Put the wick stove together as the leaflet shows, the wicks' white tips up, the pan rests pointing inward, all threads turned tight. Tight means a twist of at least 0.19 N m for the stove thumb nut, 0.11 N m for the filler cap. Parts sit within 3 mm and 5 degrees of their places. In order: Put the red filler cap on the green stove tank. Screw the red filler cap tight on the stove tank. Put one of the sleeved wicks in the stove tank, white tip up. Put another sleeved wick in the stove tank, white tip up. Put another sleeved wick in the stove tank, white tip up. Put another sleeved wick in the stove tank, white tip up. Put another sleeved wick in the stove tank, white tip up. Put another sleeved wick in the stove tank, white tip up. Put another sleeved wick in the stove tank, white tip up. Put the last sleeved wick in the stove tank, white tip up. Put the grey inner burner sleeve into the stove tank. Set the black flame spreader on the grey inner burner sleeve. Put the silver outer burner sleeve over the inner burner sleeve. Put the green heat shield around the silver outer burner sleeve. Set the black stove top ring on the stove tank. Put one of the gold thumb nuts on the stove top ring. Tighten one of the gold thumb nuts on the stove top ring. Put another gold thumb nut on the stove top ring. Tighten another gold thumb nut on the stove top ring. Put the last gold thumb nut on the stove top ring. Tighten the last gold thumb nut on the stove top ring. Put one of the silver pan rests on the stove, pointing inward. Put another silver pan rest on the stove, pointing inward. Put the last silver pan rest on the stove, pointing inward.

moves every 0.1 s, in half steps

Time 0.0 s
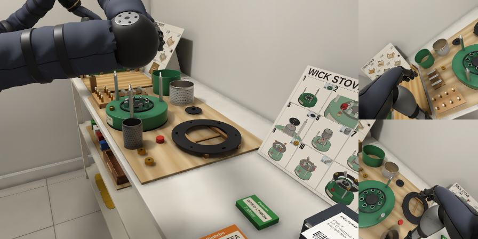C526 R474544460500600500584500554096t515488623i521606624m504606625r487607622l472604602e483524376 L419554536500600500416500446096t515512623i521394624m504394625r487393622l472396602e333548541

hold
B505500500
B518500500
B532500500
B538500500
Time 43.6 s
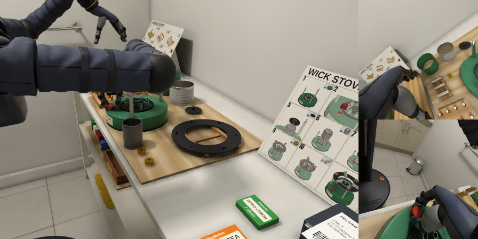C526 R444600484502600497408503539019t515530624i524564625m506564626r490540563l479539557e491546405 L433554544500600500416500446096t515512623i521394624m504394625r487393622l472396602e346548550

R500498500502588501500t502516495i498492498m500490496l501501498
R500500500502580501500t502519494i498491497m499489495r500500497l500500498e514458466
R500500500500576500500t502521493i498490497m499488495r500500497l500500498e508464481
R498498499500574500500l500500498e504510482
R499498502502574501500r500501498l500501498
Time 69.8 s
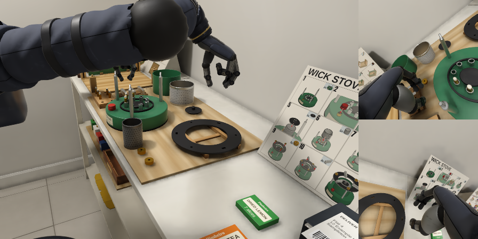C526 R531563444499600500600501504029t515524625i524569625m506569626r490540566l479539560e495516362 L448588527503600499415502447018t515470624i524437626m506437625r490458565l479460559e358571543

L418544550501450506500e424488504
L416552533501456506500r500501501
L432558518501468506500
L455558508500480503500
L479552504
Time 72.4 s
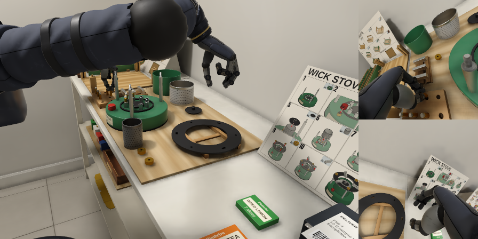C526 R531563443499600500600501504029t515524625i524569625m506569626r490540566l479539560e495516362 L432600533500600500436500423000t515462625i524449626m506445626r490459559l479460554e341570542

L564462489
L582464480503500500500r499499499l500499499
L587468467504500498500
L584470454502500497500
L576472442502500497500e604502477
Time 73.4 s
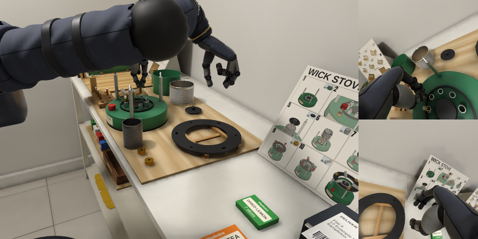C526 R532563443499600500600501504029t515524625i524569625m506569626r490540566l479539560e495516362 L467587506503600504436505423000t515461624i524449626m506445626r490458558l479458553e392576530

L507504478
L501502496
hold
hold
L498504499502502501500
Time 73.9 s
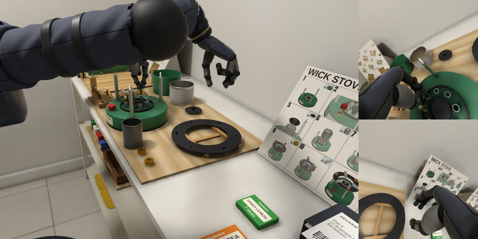C526 R531563443499600500600501504029t515524625i524569625m506569626r490540566l479539560e495516362 L467588504503600504436505423000t515461624i524449626m506445626r490458558l479458553e393577528

L498508499
L500512500503500500500
L500514500
L500518500
L500524500
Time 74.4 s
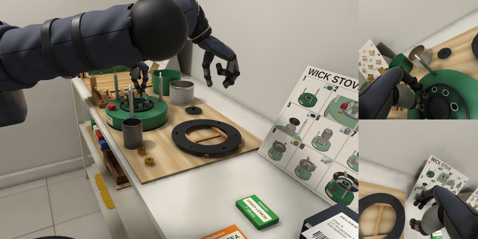C526 R531563443499600500600501504029t515524625i524569625m506569626r490540566l479539560e495516362 L467592504503600505436506424000t515461624i524449626m506445626r490458558l479458553e392578528

L500524500t500492498i499502499m500507496r500499499
L499520502
hold
L500502500e499494504
hold
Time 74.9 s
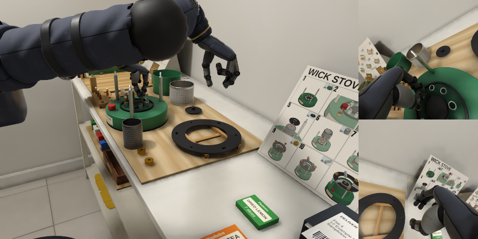C526 R531563443499600500600501504029t515524625i524569625m506569626r490540566l479539560e495516362 L467595504503600505436506424000t515462625i524449626m507445626r490458557l479458552e391579528

hold
L500500500t500494498i500501500m499506498
Lt500498499m500502499
Lt500501500i500499500m500499500
L500498500t500502500i500498500m500498500
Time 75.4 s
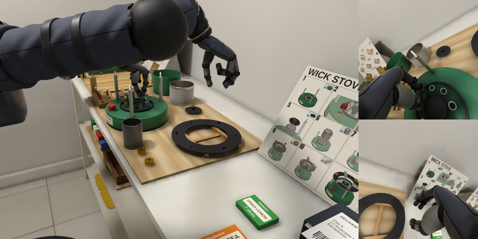C526 R531563443499600500600501504029t515524625i524569625m506569626r490540566l479539560e495516362 L467595504503600505436506424002t515463625i524449626m507444626r490458557l479458552e391579528

L500496500t500503500i501493501m500497500
L500492500t500504500m500496500
L500478500t500507500i499489499m500492499r500502503l500502502
L498464506t500505499i499492499m500495499r500503504l500501504
L489466530i499495499r500501507
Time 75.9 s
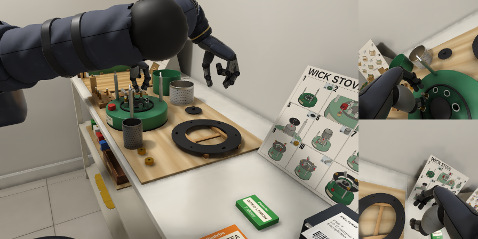C526 R531563443499600500600501504029t515524625i524569625m506569626r490540566l479539560e495516362 L467589505503600505436506424018t515470624i524437625m506436625r490460561l478460555e392577529

L477478558499500502500i500499500r500500505l500500503
L463492580496500502500
L450504590r500500502l500500502
L438512589499500502500t500500501e401488542
L429518581498500503500l501500501e391482539
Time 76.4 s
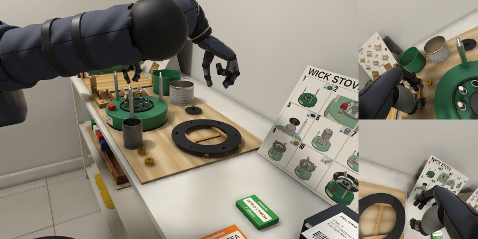C526 R531563444499600500600501504029t515524625i524569625m506569626r490540566l479539560e495516362 L456589525502600503436504423019t515470624i524437625m506436625r490460566l478460558e373574539

L418522568496502502500l501501501
L410526559
L406530548499500502500
L409536535
L430540521497500500500
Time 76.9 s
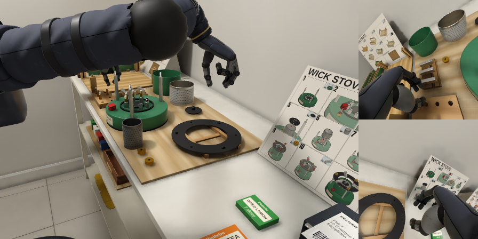C526 R531563444499600500600501504029t515524625i524569625m506569626r490540566l479539560e495516362 L430598541500600501435501424019t515470625i524437625m506436625r490460566l479461559e339567543

L454542510
L479542504499500502500
L494538501
L500522500
hold
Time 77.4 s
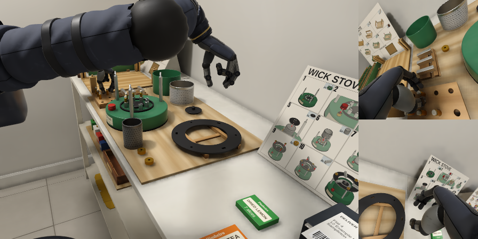C526 R531563443499600500600501504029t515524625i524569625m506569626r490540566l479539560e495516362 L425607541500600500435500424019t515470625i524437625m506436625r490460566l479461559e330564542

L500500500
hold
Lt500494500i500505500m500504500
Lm500505500
Lt500494500i500506500m500505500
Lt500494500i500506500m500505500
Lt499494500i500506500m500505500
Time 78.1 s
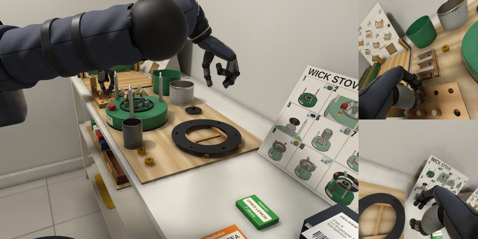C526 R531563443499600500600501504029t515524625i524569625m506569626r490540566l479539560e495516362 L425607541500600500435500424005t516463625i524443626m506442625r490460566l479461559e330564542

Lt499494500i500506500m500505500
Lt500495498i499503499m500502499
Lt501490496i499503498m499504497r500500497l500500498
L500498500
L500482500t501490497i499505499m500506498r500500497l501500497
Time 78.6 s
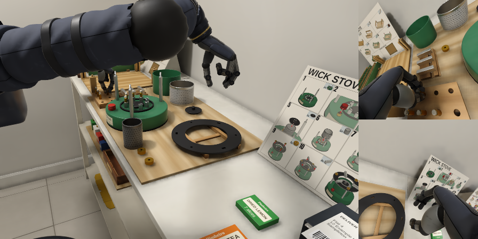C526 R531563443499600500600501504029t515524625i524569625m506569626r490540566l479539560e495516362 L425606541500600500435500424000t515460624i524446626m506444625r490460564l479461558e330564542

L502462497i499506498r500500497
L517452485i498506498r500500497l501499498
L536448467r500500497l500500498
L555446452501500498500
L567450441r500499498l500500498e618536499
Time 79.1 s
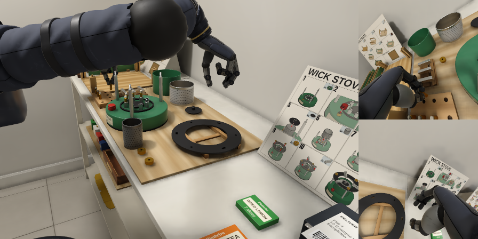C526 R531563443499600500600501504029t515524625i524569625m506569626r490540566l479539560e495516362 L433594535501600500435501424000t515461625i524447626m507445626r490460560l479460554e343569543

L573456436503500500500e631526491
L576460432
L576464430501500498500r500499499l500499499e623498482
L576470430501500498500e613468489
L577474431502500497500e604448490
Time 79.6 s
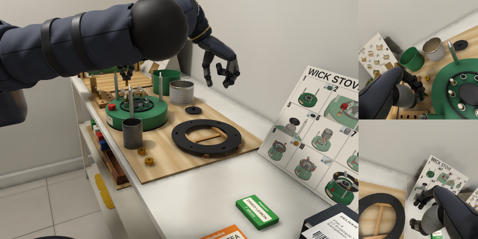C526 R531563443499600500600501504029t515524625i524569625m506569626r490540566l479539560e495516362 L454583517501600502435502424000t515461625i524447626m507445626r490459558l478459552e377569540

L577482431i499504499r499499499e598442485
L576498432501500498500e589440481
L569514438501500498500e574448477
L546528457e544468483
L523534480e517494491
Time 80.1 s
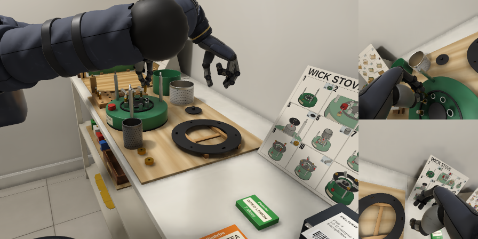C526 R532563443499600500600501504029t515524625i524569625m506569626r490540566l479539560e495516362 L473584500502600504435505424000t515460625i524447626m507445626r490458557l478459552e399556535

L507524495
hold
hold
hold
L498504496504500495500
